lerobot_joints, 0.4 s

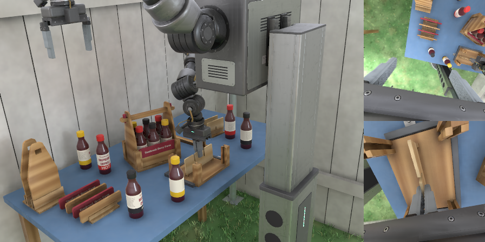R joints 68 -8 -122 102 -65 -24 -70, 274 -1 76, -6 0 -100, 100 -1 -6, 4. L joints -3 134 16 122 -71 42 137, 357 450 573, 0 0 -100, 0 -100 0, 110. Torso joints 921. Base. Camera -541 1003 741, 62 -69 -37, -76 -65 -5
{"right_j1.pos": 67.6, "right_j2.pos": -7.5, "right_j3.pos": -121.6, "right_j4.pos": 101.8, "right_j5.pos": -65.4, "right_j6.pos": -23.9, "right_j7.pos": -69.9, "right_grip.pos": 3, "left_j1.pos": -3.2, "left_j2.pos": 134.5, "left_j3.pos": 16.0, "left_j4.pos": 121.6, "left_j5.pos": -70.6, "left_j6.pos": 42.1, "left_j7.pos": 137.0, "left_grip.pos": 100, "t1.pos": 920.6, "forward.pos": 0.0, "left.pos": 0.0, "turn_left.pos": 0.0}

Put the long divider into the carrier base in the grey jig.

{"right_j1.pos": 66.5, "right_j2.pos": -9.1, "right_j3.pos": -123.3, "right_j4.pos": 102.6, "right_j5.pos": -66.2, "right_j6.pos": -28.6, "right_j7.pos": -67.0, "right_grip.pos": 0, "left_j1.pos": -3.2, "left_j2.pos": 134.4, "left_j3.pos": 15.9, "left_j4.pos": 121.7, "left_j5.pos": -70.6, "left_j6.pos": 42.1, "left_j7.pos": 137.0, "left_grip.pos": 100, "t1.pos": 920.7, "forward.pos": 0.0, "left.pos": 0.0, "turn_left.pos": 0.0}
